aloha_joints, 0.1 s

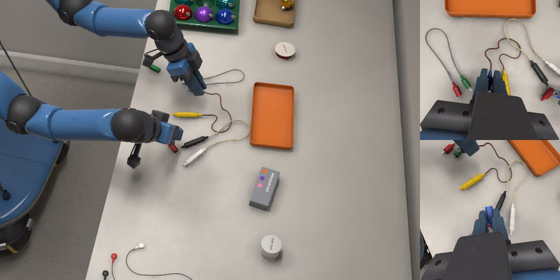R joints 11 45 75 40 -99 -75, 725 -197 64, 35 58 -73, 93 -27 23, 13. L joints -24 53 65 -10 -90 17, 751 -35 68, 50 -3 -87, -6 -100 0, 12. Torso joints 467. Camera 949 -1210 1398, -8 60 -79, 97 22 7
[-0.411, 0.932, 1.131, -0.174, -1.568, 0.303, 0.13, 0.194, 0.789, 1.304, 0.703, -1.735, -1.317, 0.14, 0.467]

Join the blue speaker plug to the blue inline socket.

[-0.411, 0.932, 1.131, -0.174, -1.568, 0.303, 0.00, 0.192, 0.789, 1.300, 0.713, -1.732, -1.339, 0.00, 0.467]
